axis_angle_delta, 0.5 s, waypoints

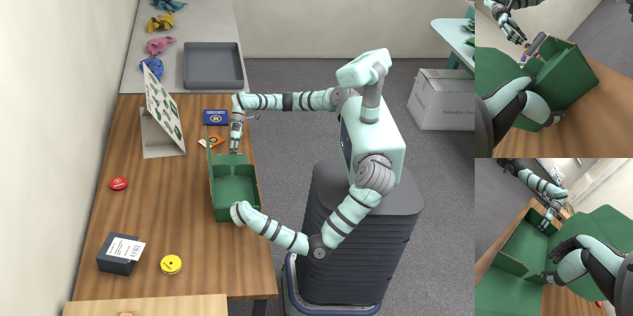R 514 -137 142, 3 14 -99, 23 96 14, 26, tips 13 20 104, 18 59 105, 3 58 105. L 501 134 20, 3 -14 -99, -17 97 -14, 19, tips 12 -25 103, 18 -57 105, 4 -58 105. Base. Camera 563 1271 1292, -3 -76 -65, -100 1 4

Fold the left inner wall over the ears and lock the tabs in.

right position: 0.0 0.0 0.0; rotation: -0.32 -0.71 -0.63 0.1; gripper: 2.5; thumb: 0.0 0.0 0.0; index: 0.0 0.0 0.0; middle: 0.0 -0.1 0.0
left position: -0.2 0.0 -0.6; rotation: 0.98 0.19 0.06 7.6; gripper: 2.6; thumb: 0.0 0.5 0.1; index: 0.0 -0.2 0.1; middle: 0.0 -0.1 0.1
base: 0.0 0.0 0.0
